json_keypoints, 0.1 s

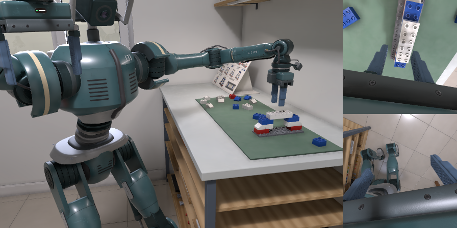R 315 -273 1194, 0 0 -100, 0 -100 0, 110. L 416 553 973, 0 0 -100, 79 -62 0, 45. Base. Camera 827 -465 1266, -67 68 -31, 72 69 -4
{"right": {"points": [314.7, -272.8, 1314.0, 314.8, -207.7, 1194.0, 314.7, -337.7, 1193.9]}, "left": {"points": [416.3, 552.7, 1092.9, 441.6, 532.7, 972.9, 390.8, 572.6, 972.9]}, "base": [0.0, 0.0, 0.000]}

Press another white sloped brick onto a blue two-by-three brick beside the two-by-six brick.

{"right": {"points": [314.5, -272.7, 1313.7, 314.6, -207.6, 1193.8, 314.5, -337.6, 1193.7]}, "left": {"points": [373.0, 566.5, 1101.9, 395.2, 543.4, 981.8, 350.2, 589.7, 982.0]}, "base": [-0.1, 0.1, 0.000]}
